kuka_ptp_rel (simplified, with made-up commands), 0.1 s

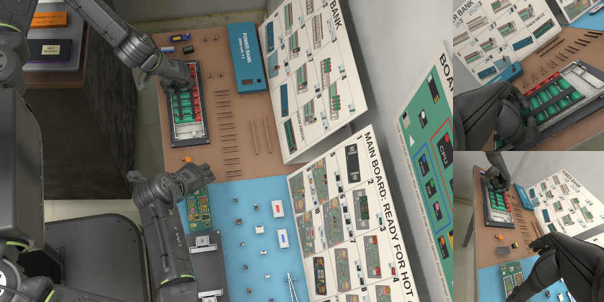R joints 82 29 -102 124 41 -63 68, 412 27 936, 0 0 -100, 76 65 0, 81, tips 13 -10 103, 18 89 104, 3 90 105, -10 90 102, -24 88 86. L joints 82 83 -112 126 36 -45 73, 420 311 882, -5 -11 -99, -100 -6 5, 8, tips 14 -25 91, 15 -54 92, 5 -36 62, -8 -34 55, -18 -33 50. Torso joints 749. Base. Camera 417 -417 2140, 7 39 -92, 99 -16 1

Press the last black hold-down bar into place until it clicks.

L: PTP_REL {A1 -0.25, A2 -0.26, A3 0.07, A4 1.00, A5 -2.49, A6 -1.82, A7 1.42}
